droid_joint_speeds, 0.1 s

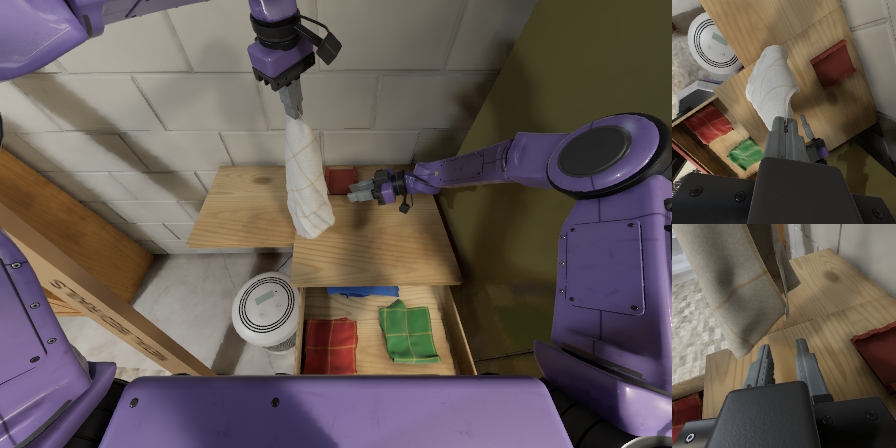R joints 121 16 17 86 75 -57 -116, 590 -53 1040, 16 89 -44, 98 -18 0, 27. L joints 152 0 31 68 8 -93 106, 570 84 1300, 21 0 -98, 74 -65 16, 2. Torso joints 825. Base. Head 0 54. Camera 123 0 1531, 58 0 -81, 0 -100 0

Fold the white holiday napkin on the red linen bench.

[-0.01, -0.04, 0.02, -0.04, 0.00, 0.01, 0.04, 0.72, 0.01, -0.03, -0.05, -0.01, 0.05, -0.01, 0.15, 1.00, 0.000, 0.000, 0.000, 0.00, 0.00, 0.00]
